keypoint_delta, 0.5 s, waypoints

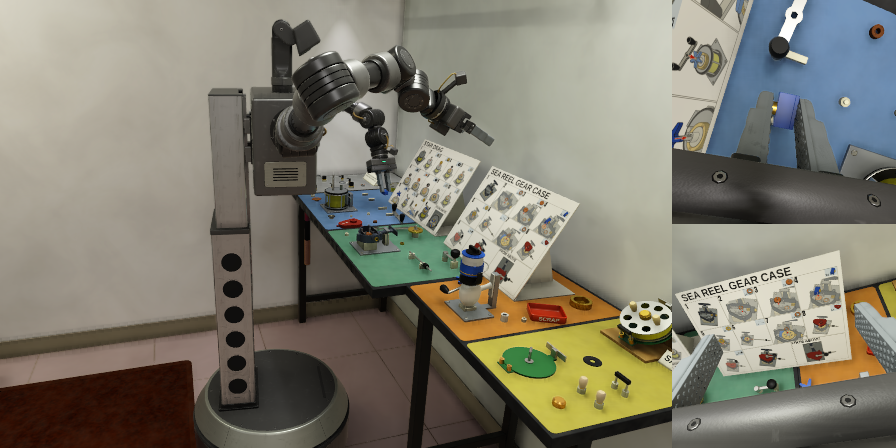R 343 207 1252, 80 50 33, 33 9 -94, 110. L 208 550 1956, 18 91 -38, -91 0 -41, 19. Base. Camera 642, 1 34 94, 100 -2 0

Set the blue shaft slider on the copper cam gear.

R500500500 L499496370457500512425500473 B500500500
